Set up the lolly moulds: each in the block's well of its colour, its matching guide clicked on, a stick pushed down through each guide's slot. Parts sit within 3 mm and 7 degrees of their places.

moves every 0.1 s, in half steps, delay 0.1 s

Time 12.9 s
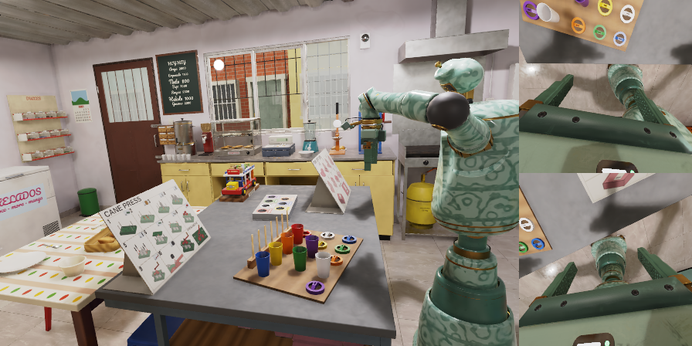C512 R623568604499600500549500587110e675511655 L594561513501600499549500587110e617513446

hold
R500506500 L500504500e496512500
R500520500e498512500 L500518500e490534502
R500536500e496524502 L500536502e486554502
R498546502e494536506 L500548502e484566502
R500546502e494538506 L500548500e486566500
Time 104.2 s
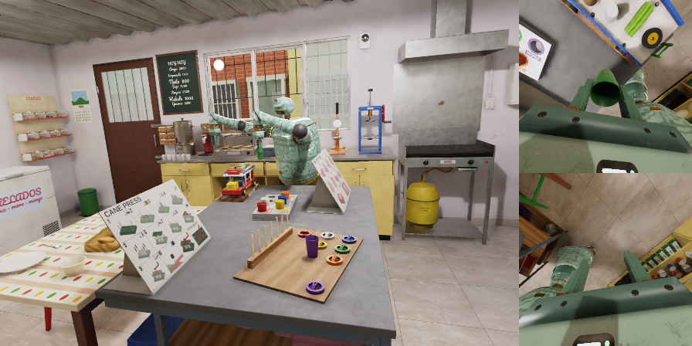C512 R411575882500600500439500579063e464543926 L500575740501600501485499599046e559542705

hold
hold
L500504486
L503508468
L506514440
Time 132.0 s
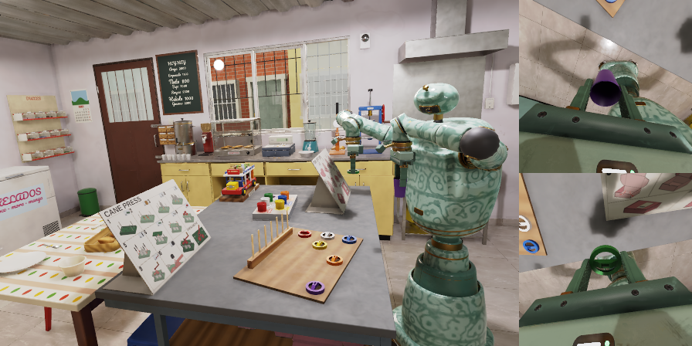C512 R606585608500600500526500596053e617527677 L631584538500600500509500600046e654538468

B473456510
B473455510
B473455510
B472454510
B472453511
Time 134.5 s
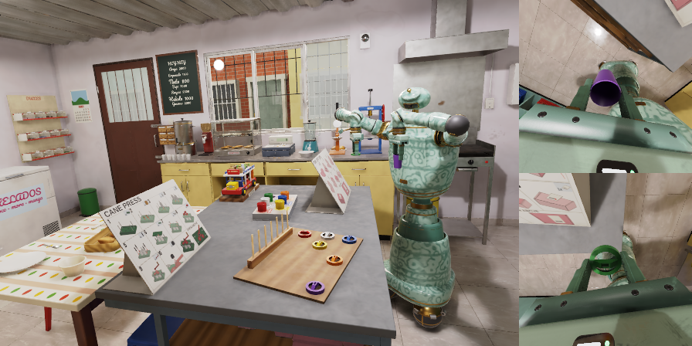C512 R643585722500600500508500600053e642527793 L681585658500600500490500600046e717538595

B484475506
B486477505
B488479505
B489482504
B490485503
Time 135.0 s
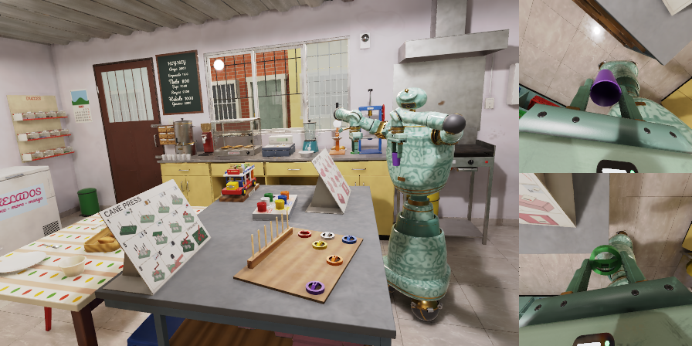C512 R646585735500600500506500600053e643527807 L685585672500600500488500599046e722538610

B492487503
B494490503
B496492502
B497495501
hold
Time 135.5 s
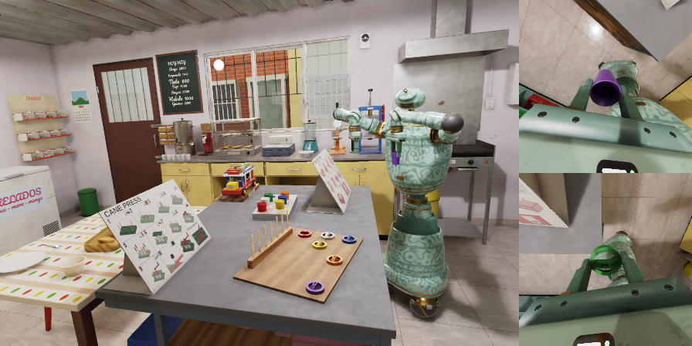C512 R647585741500600500505500600053e644527813 L687585678500600500487500599046e725538617

B500497502
B502491506
B503483512
R498500506 B505476518
B507469523
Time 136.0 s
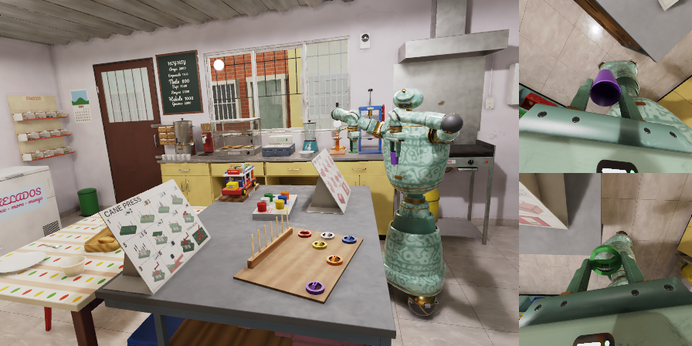C512 R645585743500600500503500600053e641527815 L686585681500600500485500599046e726538620

B508462528
B510456532
B511451536
B512446540
B514442543
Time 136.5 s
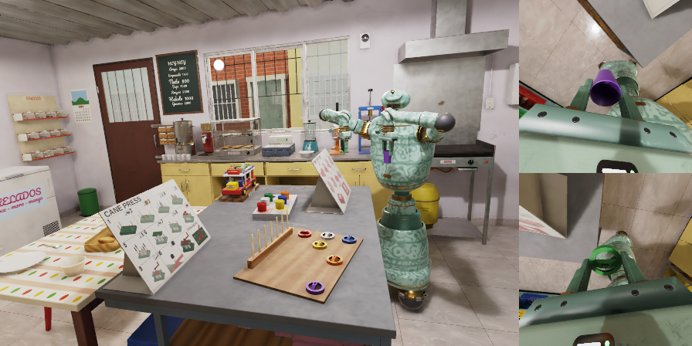C512 R632585749500600500490500600053e620527820 L680585693500600500473500596046e727538636

B515439545
B515435547
B516433549
B516432550
B516433550
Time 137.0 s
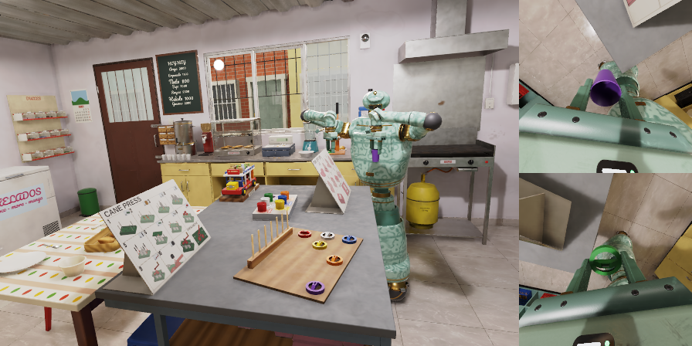C512 R611584756500600500473500596053e588527823 L669584709500600500456500590046e725538661

B516434549
B516435548
B515436547
B514439545
B513444541
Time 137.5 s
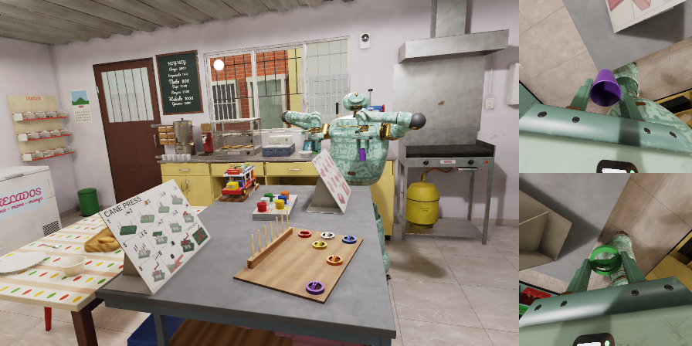C512 R588585758500600500455500589053e553527820 L654585723500600500440500580046e718538687

B512448538
B511453534
B509459530
B508465526
B506472521
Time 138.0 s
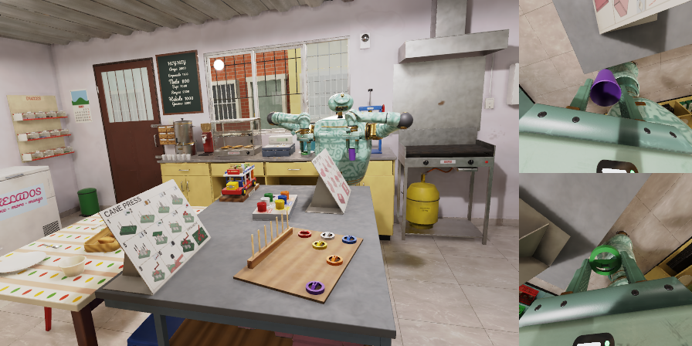C512 R572585758500600500444500583053e527527813 L642585731500600500430500571046e710538705

B504479515
B503487510
B501494505
hold
hold
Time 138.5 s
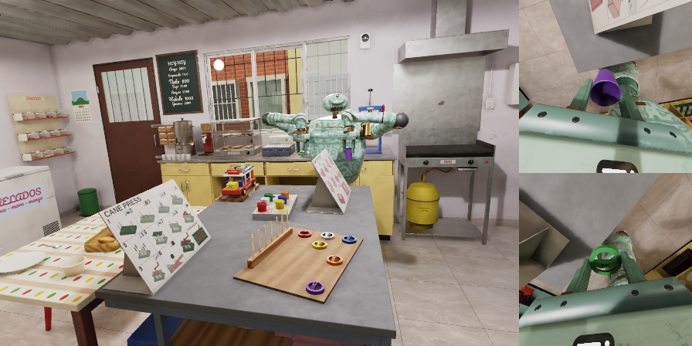C512 R567585757500600500440500580053e518527810 L638585733500600500427500568046e706538711

hold
hold
hold
hold
hold
B501496498
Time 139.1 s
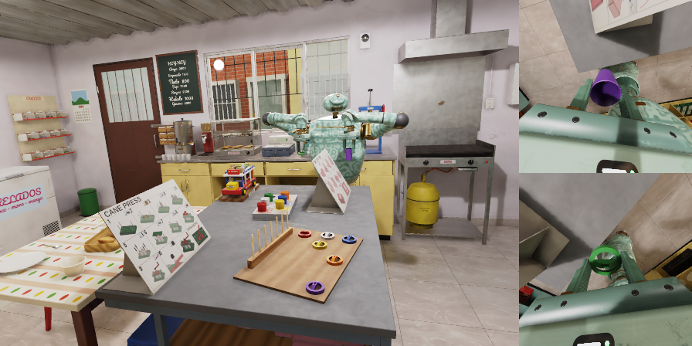C512 R567585757500600500440500580053e518527810 L638585734500600500427500568046e706538711

B504489494
B508479490
B511470486
B514462482
B516455478
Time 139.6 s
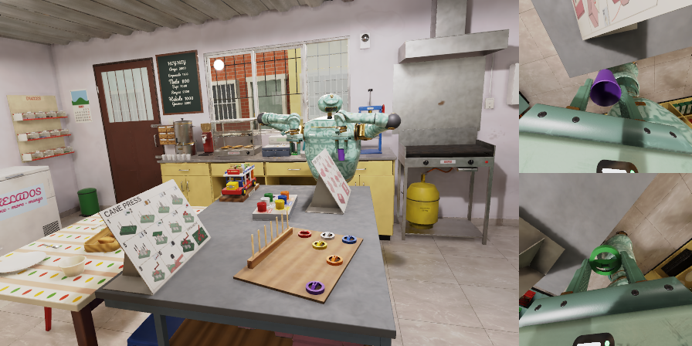C512 R554585761500600500443500582053e509527815 L624585735500600500429500571046e694538711

B518448475
B520443473
B521440471
B522438470
B522437469
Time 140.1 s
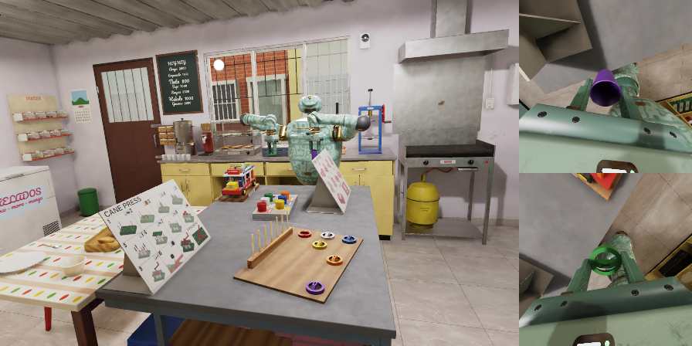C512 R515585776500600500452500588053e478527834 L582585744500600500437500578046e651538712

B522438470
B521440471
B519444473
B518449475
B516455478
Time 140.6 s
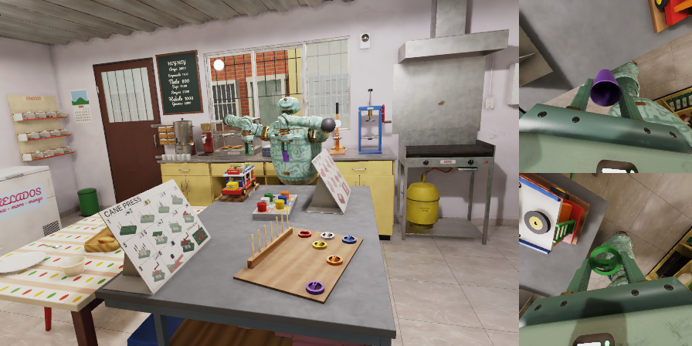C512 R475585798500600500462500592053e444527859 L538585758500600500446500584046e603538718

B514462482
B511470486
B507479490
B504489494
hold
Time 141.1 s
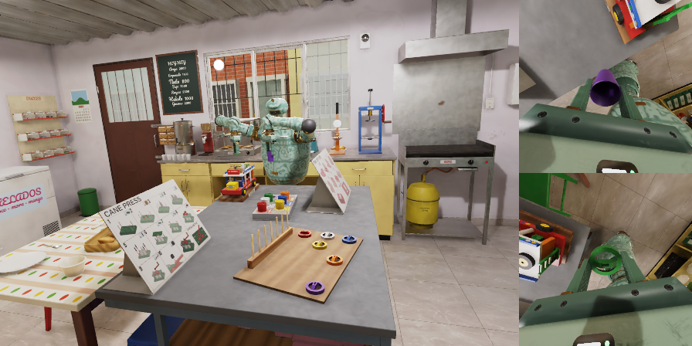C512 R456585810500600500467500594053e426527875 L516585767500600500451500587046e576538724

hold
hold
hold
hold
hold
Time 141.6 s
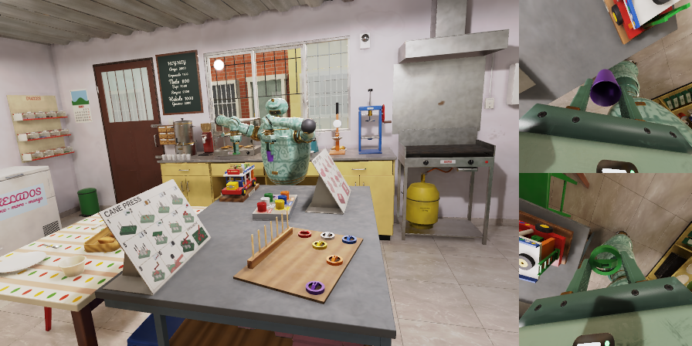C512 R456585810500600500467500595053e426527876 L516585767500600500451500587046e574538725

hold
L500500486
L499500468
L498502440
L496504418
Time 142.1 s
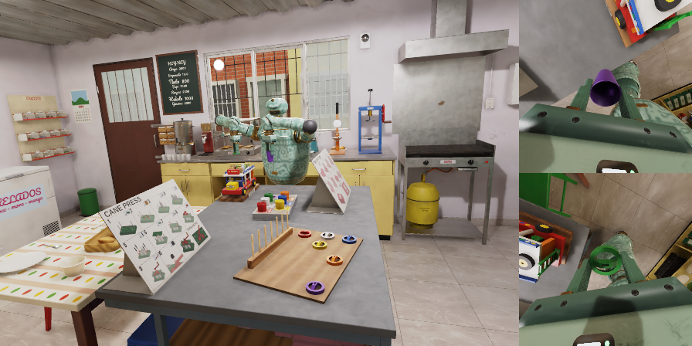C512 R456585810500600500467500595053e425527876 L516585761500600500451500587046e576539724

L497504406
L497504400
L495504398
L495504398
L495502400
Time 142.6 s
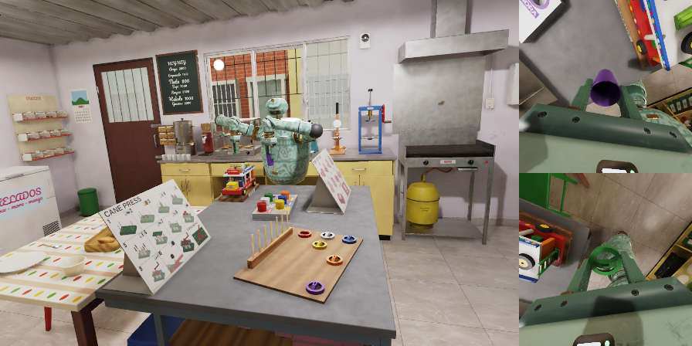C512 R456585810500600500467500595053e425527876 L516586735500600501451499587046e585545723

L495502400
L495504400
L495504400498500502500
L495504398e476520497
L495504400
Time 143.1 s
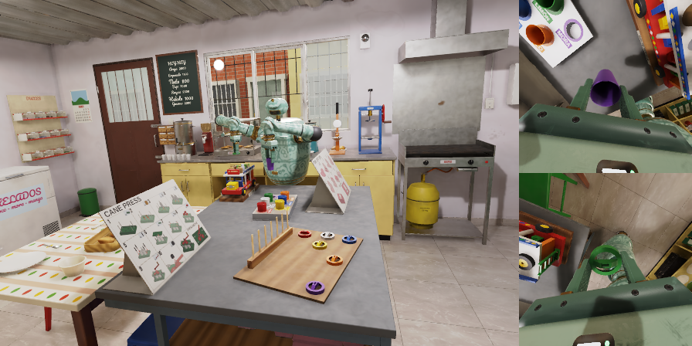C512 R456585810500600500467500595053e425527876 L515588707500600501451499587046e583549722

L493508400
L493516402
L494540414
L496562430
L497578454
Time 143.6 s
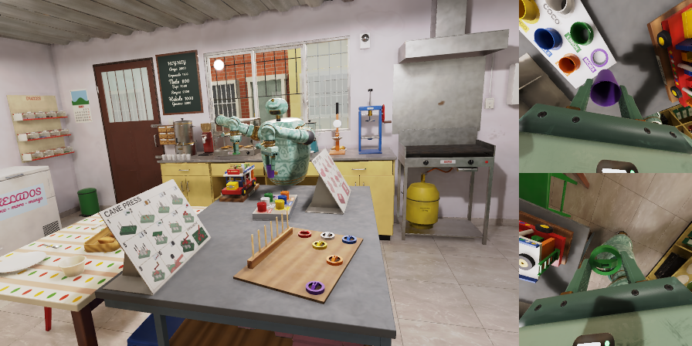C512 R456585810500600500467500595053e426527876 L514595681500600501451499587046e571554722

L497582478
L498566492
L498542498
L500518502
L500504502
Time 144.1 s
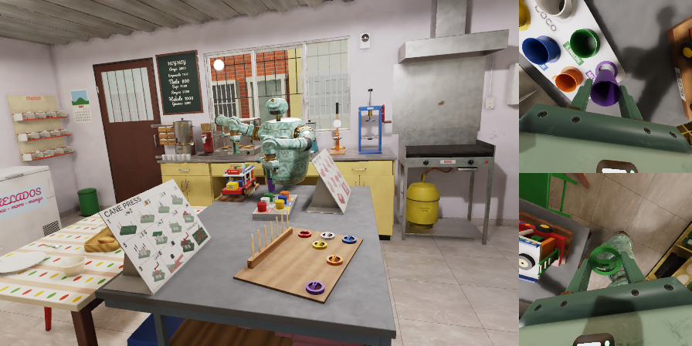C512 R456585810500600500467500595053e425527876 L514612676500600500451500587046e568563723

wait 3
L500498502
hold
L500498502
hold
L500498502
hold
hold
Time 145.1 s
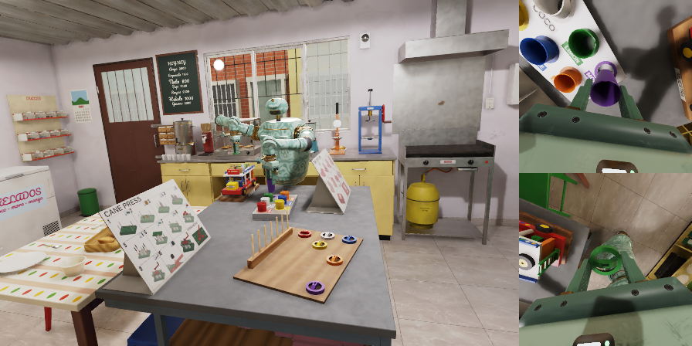C512 R456585810500600500467500595053e425527876 L514612676500600500451500587046e568564723

L500514502
L500530502
L500540502
L500546502
L500544500
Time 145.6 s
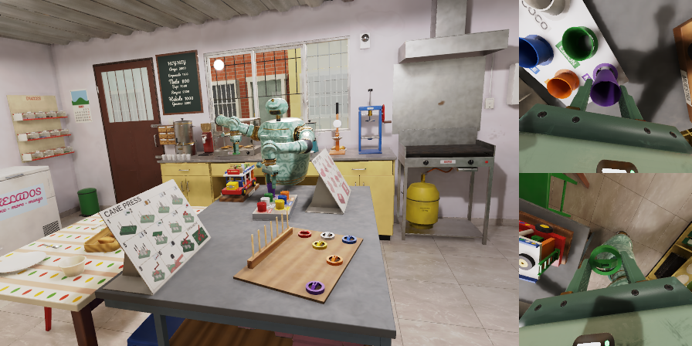C512 R456585810500600500467500595053e425527876 L514619677500600500451500587046e568567723

L502540500
L502528500
L500518500
hold
hold
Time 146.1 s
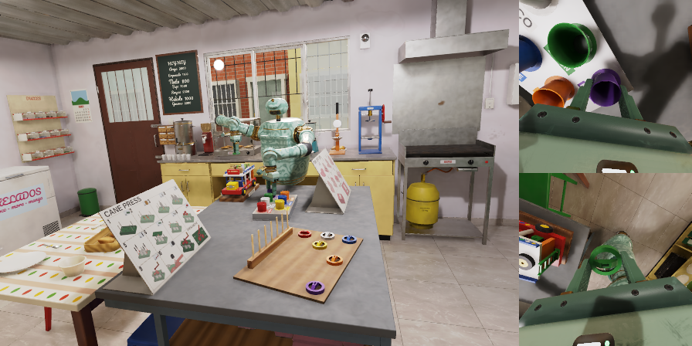C512 R456585810500600500467500595053e425527876 L514627676500600500451500587046e568571724

L502500502
hold
hold
R488498506500494500500 L502500502500500500517
R470496513500488500500 L500498502
